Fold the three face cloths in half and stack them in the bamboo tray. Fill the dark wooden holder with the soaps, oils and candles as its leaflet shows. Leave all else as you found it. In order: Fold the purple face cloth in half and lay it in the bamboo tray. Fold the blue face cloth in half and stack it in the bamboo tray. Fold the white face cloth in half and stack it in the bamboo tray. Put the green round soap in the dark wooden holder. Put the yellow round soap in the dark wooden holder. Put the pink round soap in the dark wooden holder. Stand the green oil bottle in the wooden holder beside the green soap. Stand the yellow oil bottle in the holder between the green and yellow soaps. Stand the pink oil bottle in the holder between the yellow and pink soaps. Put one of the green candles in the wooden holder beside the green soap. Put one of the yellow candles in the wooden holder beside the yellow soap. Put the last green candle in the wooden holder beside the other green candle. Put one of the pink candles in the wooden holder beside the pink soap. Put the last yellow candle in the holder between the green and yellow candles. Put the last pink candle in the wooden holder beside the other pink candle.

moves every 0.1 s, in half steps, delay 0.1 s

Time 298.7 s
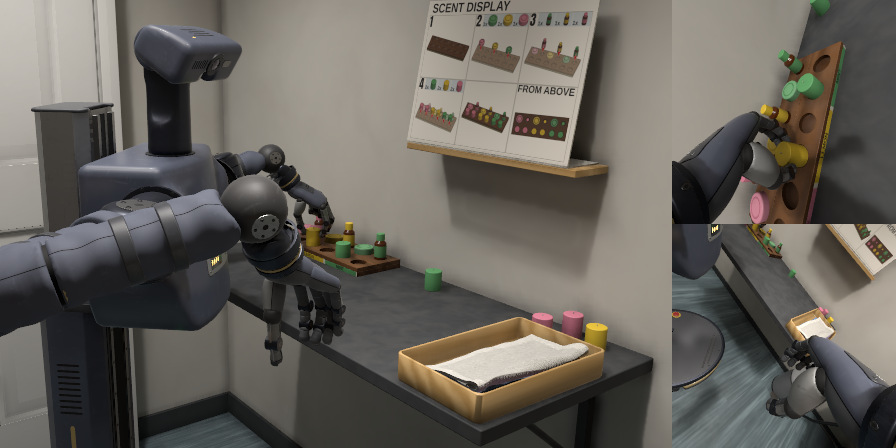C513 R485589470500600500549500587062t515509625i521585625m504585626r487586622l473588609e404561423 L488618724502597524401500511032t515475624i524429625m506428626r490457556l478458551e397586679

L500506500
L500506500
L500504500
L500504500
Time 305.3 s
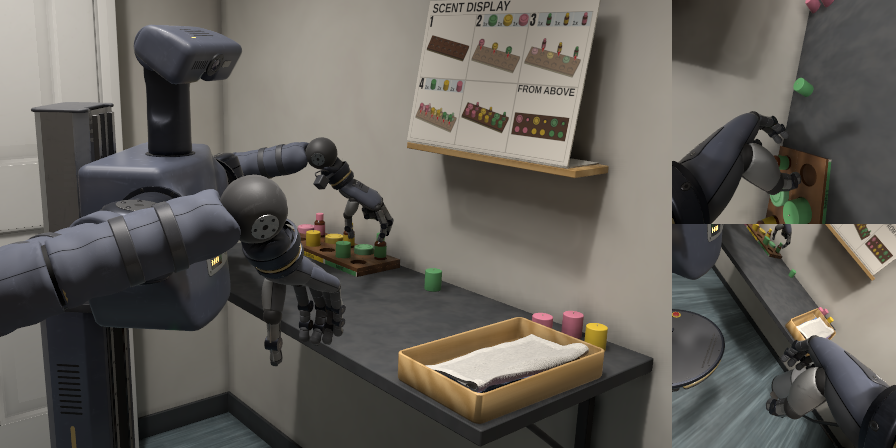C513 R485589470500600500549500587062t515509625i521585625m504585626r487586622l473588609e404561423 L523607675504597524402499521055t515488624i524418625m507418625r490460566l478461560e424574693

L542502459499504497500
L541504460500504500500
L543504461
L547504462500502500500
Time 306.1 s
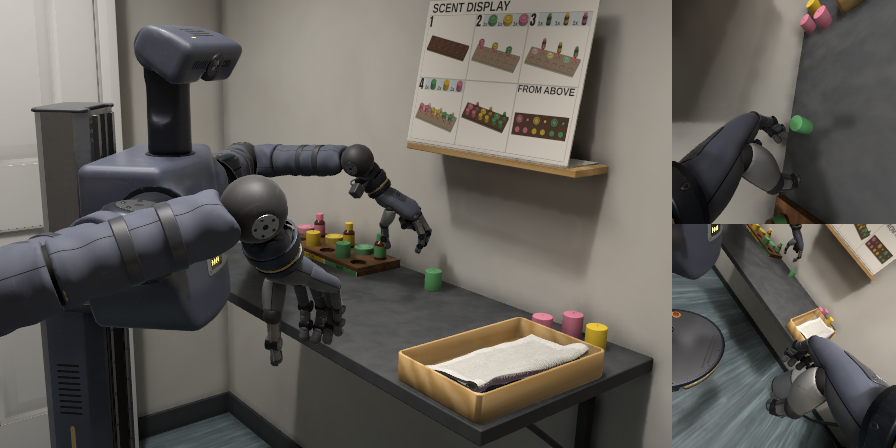C513 R485589470500600500549500587062t515509625i521585625m504585626r487586622l473588609e404561423 L543609657505597523403499525055t515488624i524418625m507418625r490460566l478461560e451566695

L547508474499502497500
L541508479499502497500
L535508485
L527510489500502500500
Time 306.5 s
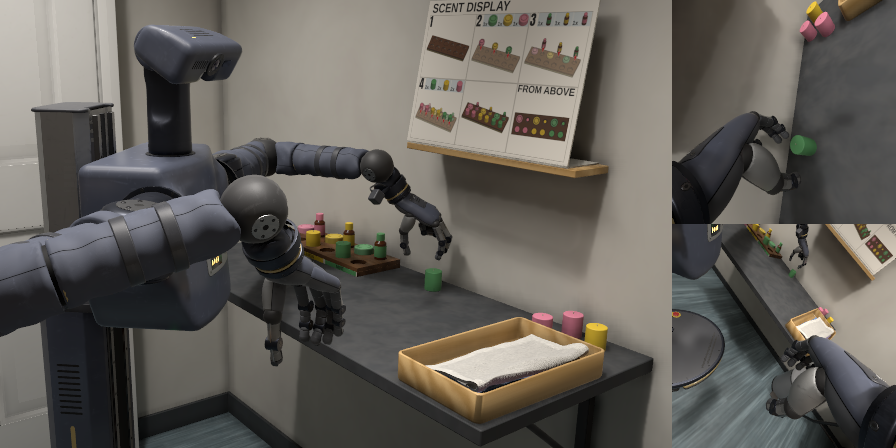C513 R485589470500600500549500587062t515509625i521585625m504585626r487586622l473588609e404561423 L552611652506597523404500527055t515488624i524418625m507418625r490460566l478461560e459564694

L517512492
L508512498
L503514502
L502518501
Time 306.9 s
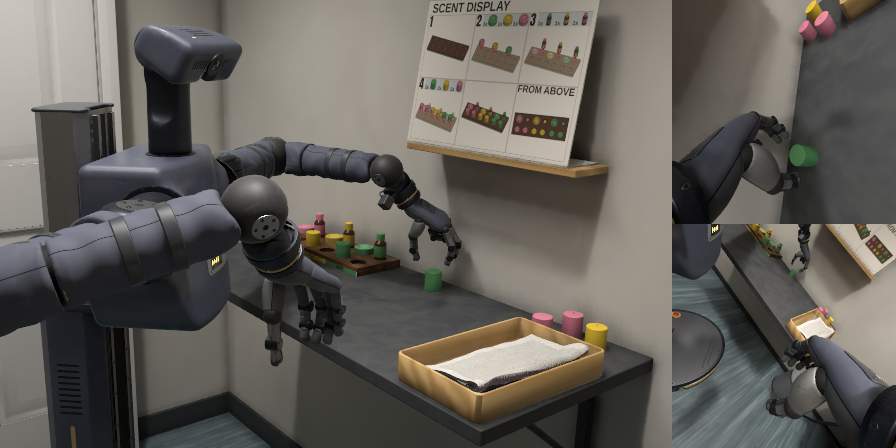C513 R485589470500600500549500587062t515509625i521585625m504585626r487586622l473588609e404561423 L556613651506597523404500528055t515488624i524418625m507418625r490460566l478461560e464564693

L502522501
L502522501
L502522501
L502522501
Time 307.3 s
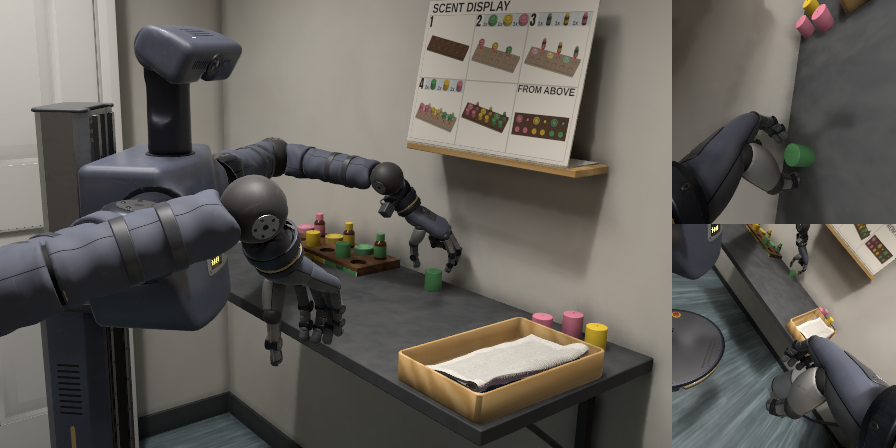C513 R485589470500600500549500587062t515509625i521585625m504585626r487586622l473588609e404561423 L556617651507597523404500528055t515488624i524418625m507418625r490460566l478461560e464564693

L501520503
L502514501
L500510500
L500506500
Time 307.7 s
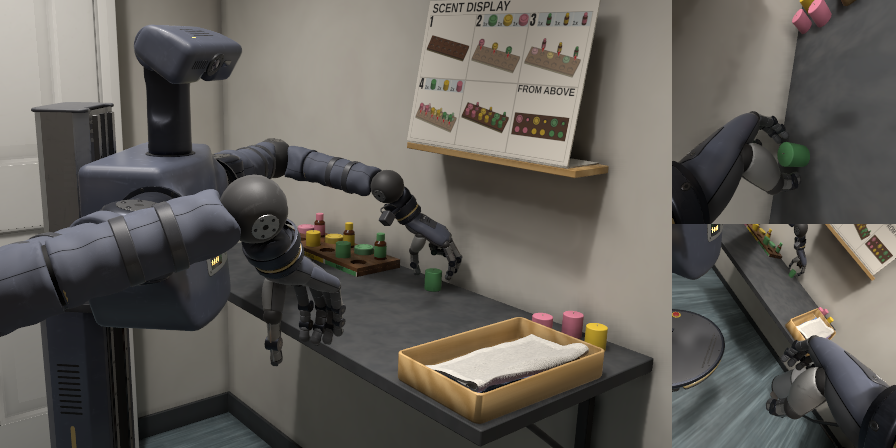C513 R485589470500600500549500587062t515509625i521585625m504585626r487586622l473588609e404561423 L557622651507597523404500528055t515488624i524418625m507418625r490460566l478461560e465565693

hold
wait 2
Lt500498500i500501500m500501500
Lt500493499i499503500m500503499r500500499l500500499
Lt500498500i500501500m500501500r500501500l501500500
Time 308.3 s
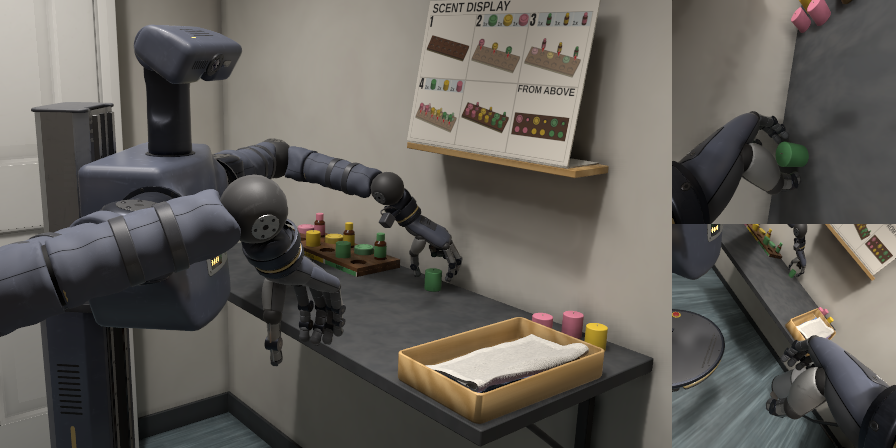C513 R485589470500600500549500587062t515509625i521585625m504585626r487586622l473588609e404561423 L557622651507597523404500528054t515488624i524419625m507418625r490460566l478461560e465565693

Lt500493499i500504500m500504499r500500499l501500499
Lt500500501i500502500m500502500r500500501l501500500
Lt500496500r500499500
Lt500499500i500503500m500502500r500500501
Lt500499500i500501500m500500501
Lt500494499i500503500m500503500r500500499l500500499
Lt500501500i500500501m500500501r499500500l499500500
Lt500495499i500503500m500503499r500500499
Lt500502501i500502500m500502500r500500501l500500501
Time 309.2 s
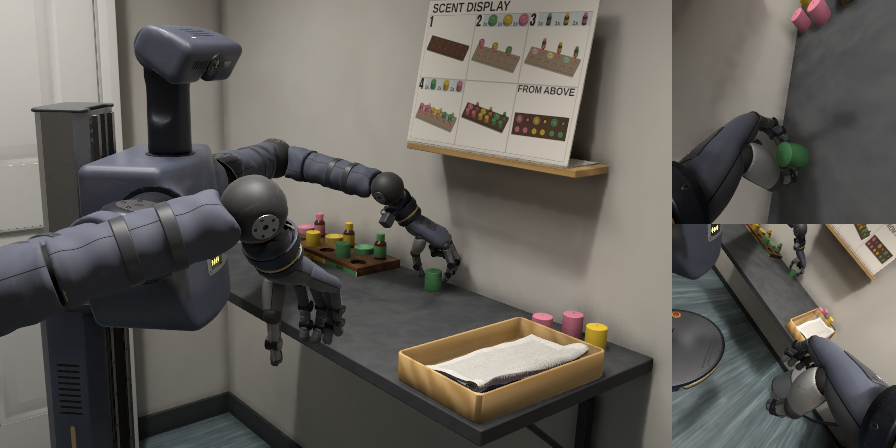C513 R485589470500600500549500587062t515509625i521585625m504585626r487586622l473588609e404561423 L557622651507597523404500528039t515479624i524425626m506424625r490460566l478461559e465565693

Lt500497500r500499500l501500500
Lt500492499i500504499m500504499r500499498l501500498
Lt501486497i499507499m500507498r500500497
Lt501487497r500500497l501500497
Li499507499m500506499r500500497
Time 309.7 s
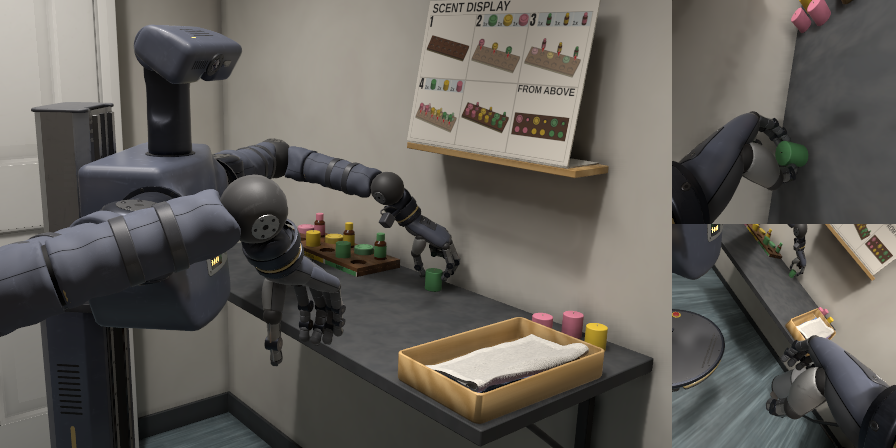C513 R485589470500600500549500587062t515509625i521585625m504585626r487586622l473588609e404561423 L557622651507597523404500528032t515475624i524428625m506428624r490460564l479461558e465565693

Lr500500497l501499497
Lt501489498r500500497
Lr500500497l500500498
Lr500499497l500500498
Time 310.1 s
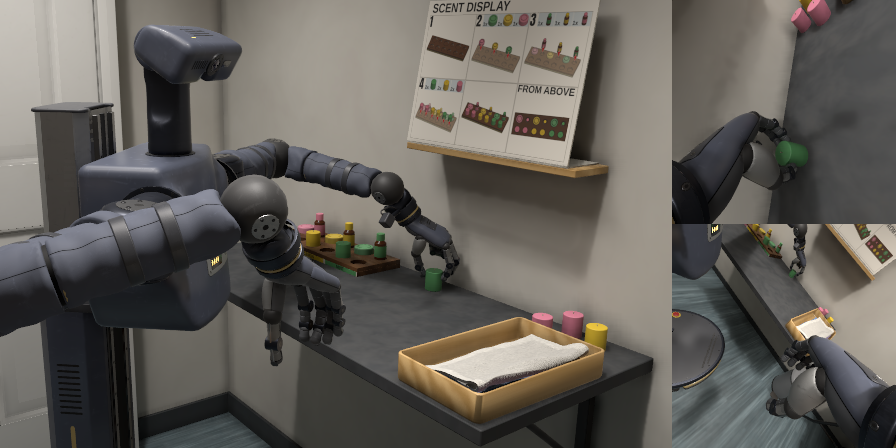C513 R485589470500600500549500587062t515509625i521585625m504585626r487586622l473588609e404561423 L557622651507597523404500528032t515475624i523428625m506428625r490460560l479460554e465565693

hold
hold
Lr500499498l500499498
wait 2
L498494499r499499499l500499499
L497490498
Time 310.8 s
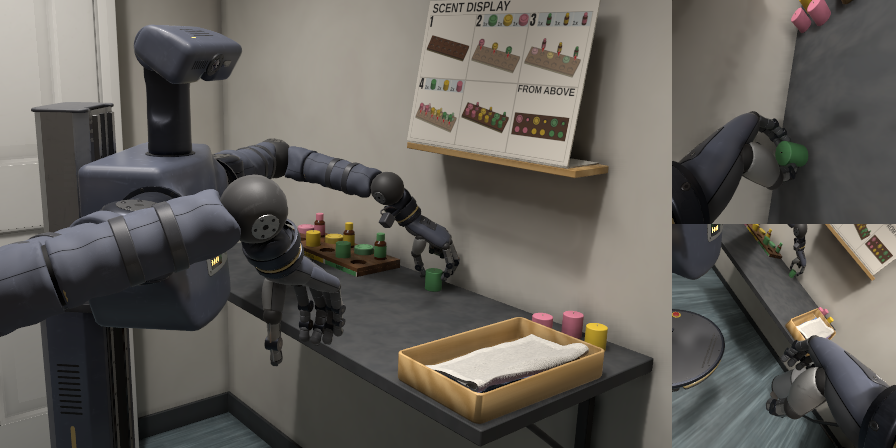C513 R485589470500600500549500587062t515509625i521585625m504585626r487586622l473588609e404561423 L557622651507597523404500528032t515475624i523428625m506428625r490458556l479459551e465565693

L497484498
L497482498
L497480498
L497478498
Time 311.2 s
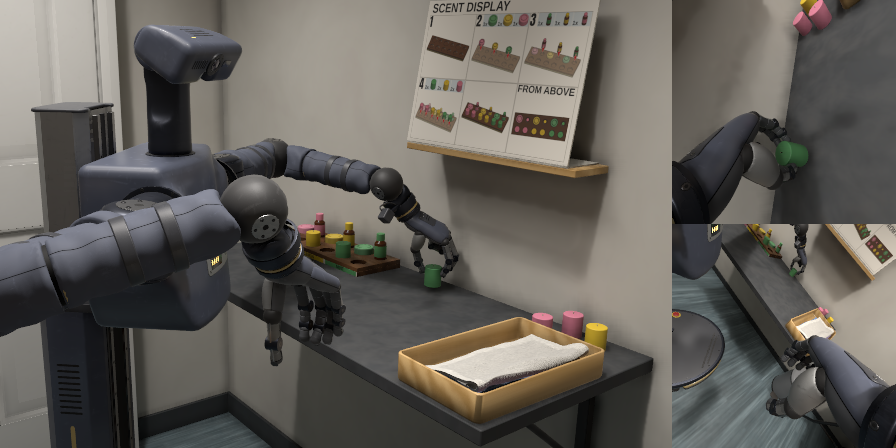C513 R485589470500600500549500587062t515509625i521585625m504585626r487586622l473588609e404561423 L556619651507597523404500528032t515475624i523428625m506428625r490458556l478458551e464565693

L495480497
L492482497
L483484503500498500500
L469484513
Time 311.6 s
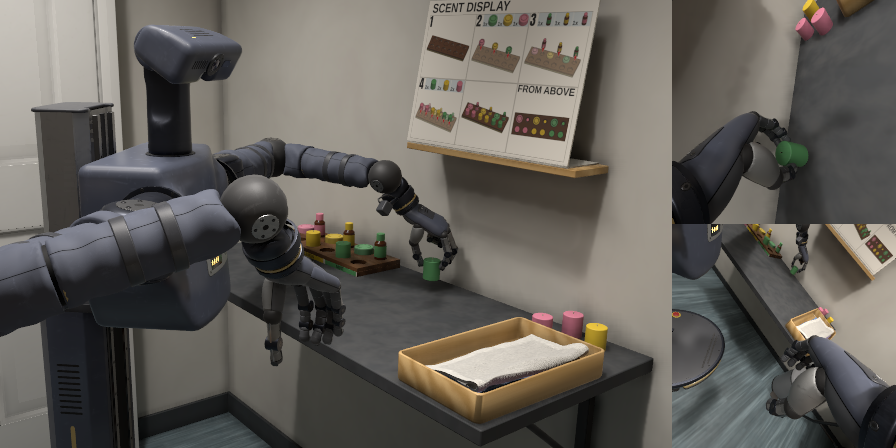C513 R485589470500600500549500587062t515509625i521585625m504585626r487586622l473588609e404561423 L555615650507597523404500528032t515475624i523428625m506428625r490458556l478458551e462564693

L448486527500496500500
L431486538500494500500
L424488545500492500500e407522505
L423490549500492500500e403528500
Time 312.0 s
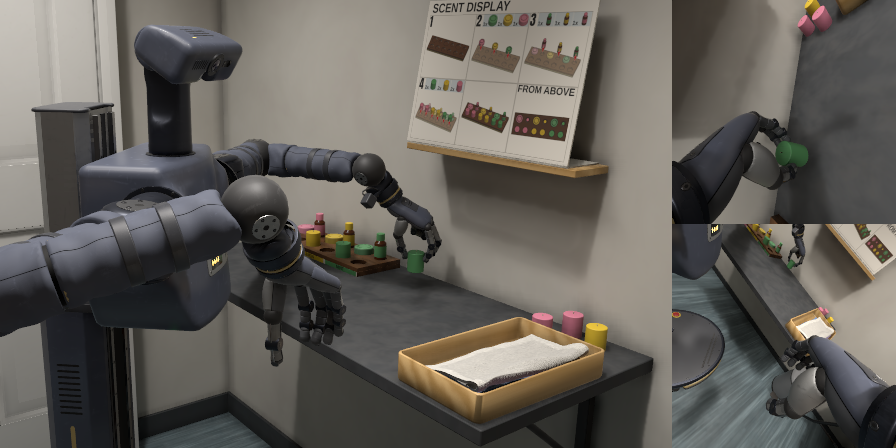C513 R485589470500600500549500587062t515509625i521585625m504585626r487586622l473588609e404561423 L545612656506597523403500525032t515475624i523428625m506428625r490458556l478458551e451566695

L430492549499494502500e412530494
L440494546499494502500
L451500544
L460500541502496501500
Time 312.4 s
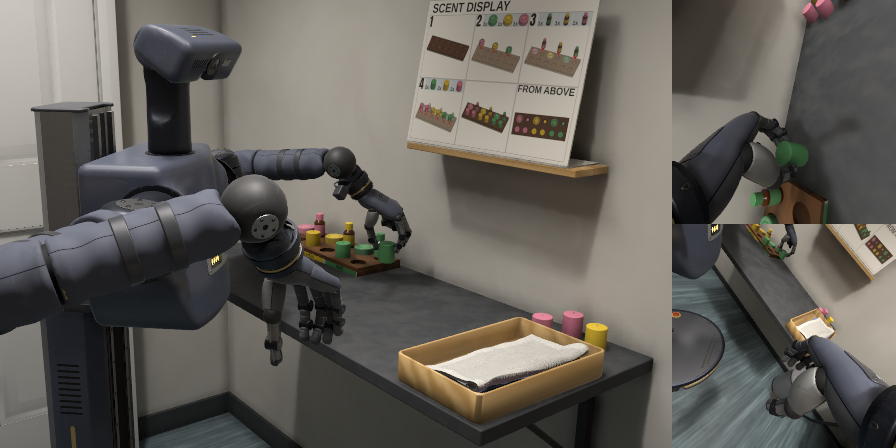C513 R485589470500600500549500587062t515509625i521585625m504585626r487586622l473588609e404561423 L528610668505597523402501519032t515475624i523428625m506428625r490458556l478458551e428573694

L464500539502496501500
L466500540500496500500
L467500538500496500500e457518485
L469500535
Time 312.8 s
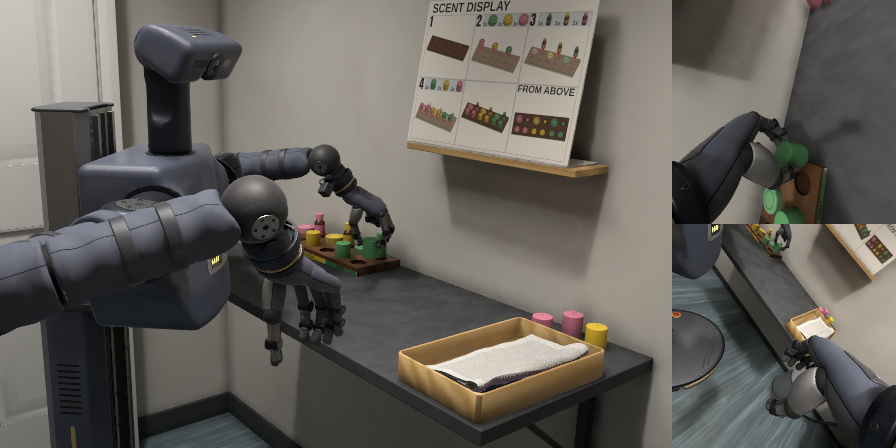C513 R485589470500600500549500587062t515509625i521585625m504585626r487586622l473588609e404561423 L520611677504597524401500517032t515475624i523428625m506428625r490458556l478458551e417575691

L473502530499498502500
L478502526499496502500
L485502519
L491502513
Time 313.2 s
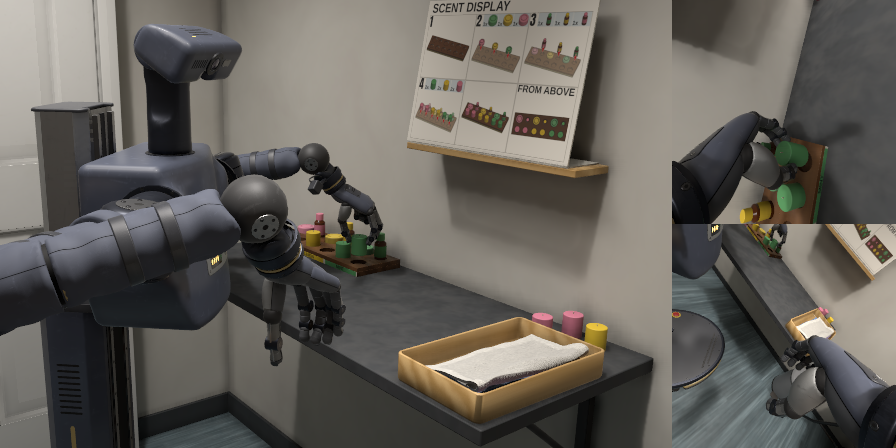C513 R485589470500600500549500587062t515509625i521585625m504585626r487586622l473588609e404561423 L515611682504597523401500515032t515475624i523428625m506428625r490458556l478458551e413577689

L498506506
L502510504t500489498r500499500
L505512503
L507514504
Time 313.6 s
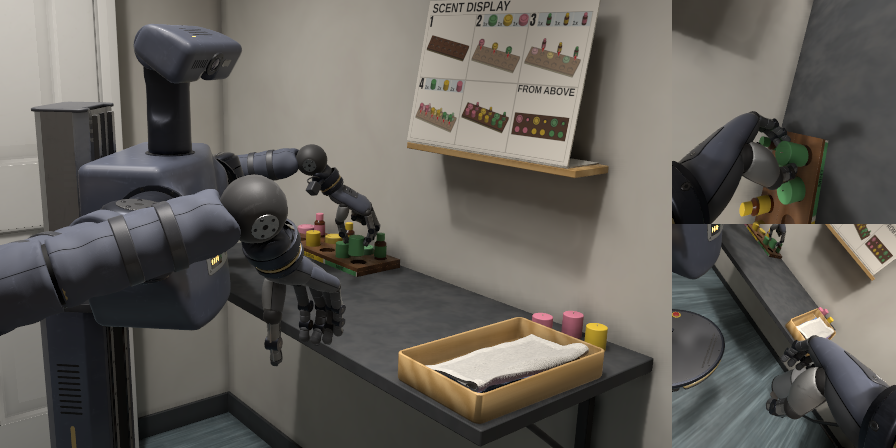C513 R485589470500600500549500587062t515509625i521585625m504585626r487586622l473588609e404561423 L514612684503597523401500514032t515475624i523428625m506428625r490457556l478458551e411577689

L507512504
L505510503
L502506501501500498500
hold
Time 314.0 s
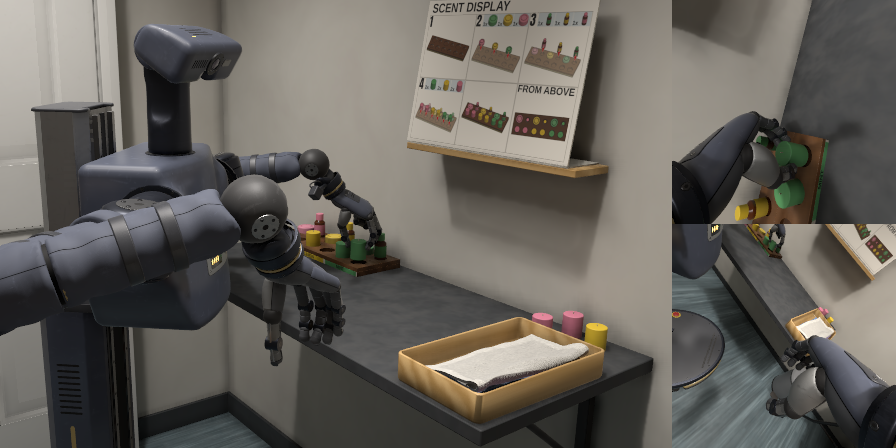C513 R485589470500600500549500587062t515509625i521585625m504585626r487586622l473588609e404561423 L516615685503597523401500514032t515475624i523428625m506428625r490457556l478458551e412576689

L500498500
hold
hold
hold
L500502500
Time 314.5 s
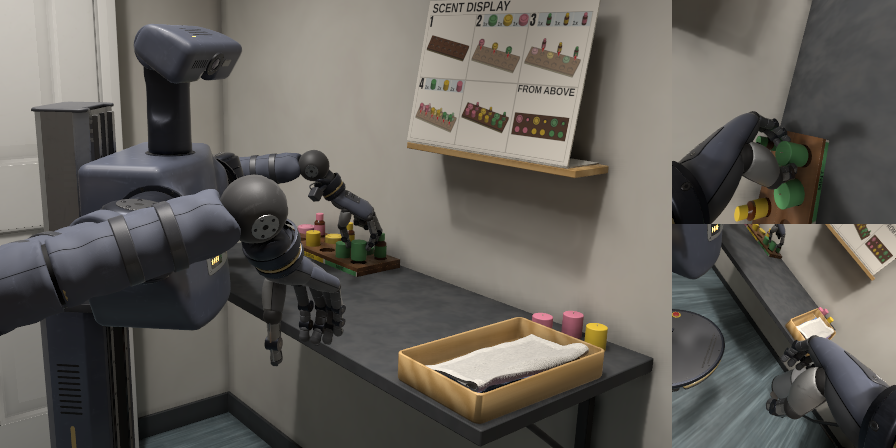C513 R485589470500600500549500587062t515509625i521585625m504585626r487586622l473588609e404561423 L516615685504597524401500514032t515475624i523428625m506428625r490457556l478458551e412576689

L500504500
L498506499
L498506499
L500506500
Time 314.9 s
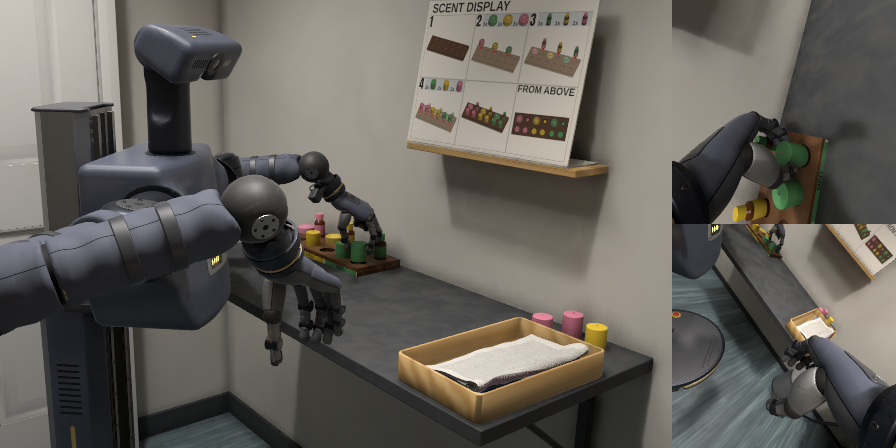C513 R485589470500600500549500587062t515509625i521585625m504585626r487586622l473588609e404561423 L516616685504597524401500514032t515475624i523428625m506428625r490457556l478458551e412576689

L500506500
L500504500
L500504500
L500506500
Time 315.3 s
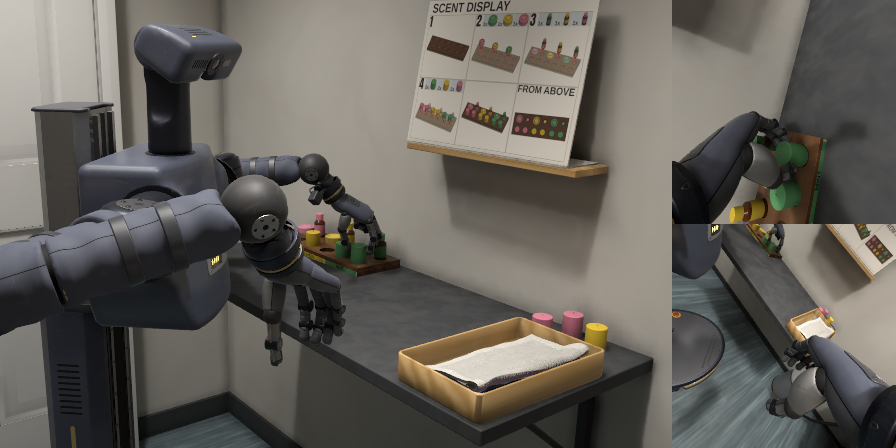C513 R485589470500600500549500587062t515509625i521585625m504585626r487586622l473588609e404561423 L516617685504597524401500514032t515475624i523428625m506428625r490457556l478458551e412576689

L500506500
L500504500
L500504500e498508499
L500504500
